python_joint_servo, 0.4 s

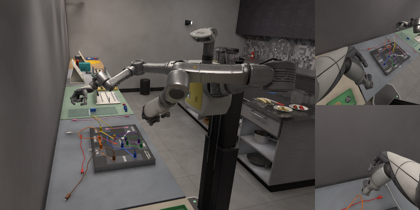R joints 61 68 -71 99 42 -38 109, 782 -291 260, 28 55 -79, 89 -46 0, 18, tips 16 26 122, 17 75 124, 7 47 80, -11 44 71. L joints 90 108 -83 117 139 -61 20, 465 370 403, -42 -54 -73, -90 29 31, 14, tips 16 -29 122, 18 -72 124, 7 -47 80, -11 -43 71. Torso joints 847. Base. Camera 753 1217 759, -30 -90 -32, -95 30 4
right.servo_j([1.065, 1.184, -1.242, 1.733, 0.730, -0.670, 1.906])
right.gripper.move(0.018)
right.move_thumb(0.016, 0.026, 0.122)
right.move_index(0.017, 0.075, 0.124)
right.move_middle(0.007, 0.047, 0.080)
right.move_ring(-0.011, 0.044, 0.071)
left.servo_j([1.562, 1.887, -1.450, 2.047, 2.425, -1.062, 0.343])
left.gripper.move(0.014)
left.move_thumb(0.016, -0.029, 0.122)
left.move_index(0.018, -0.072, 0.124)
left.move_middle(0.007, -0.047, 0.080)
left.move_ring(-0.011, -0.043, 0.071)
torso.move(0.847)
base.move(0.000, 0.000, 0.000)

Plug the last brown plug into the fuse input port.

right.servo_j([1.065, 1.183, -1.242, 1.733, 0.729, -0.672, 1.907])
right.gripper.move(0.019)
right.move_middle(0.007, 0.047, 0.079)
right.move_ring(-0.011, 0.043, 0.071)
left.servo_j([1.562, 1.887, -1.450, 2.046, 2.426, -1.062, 0.341])
left.move_index(0.017, -0.072, 0.124)
base.move(0.000, 0.098, 0.006)
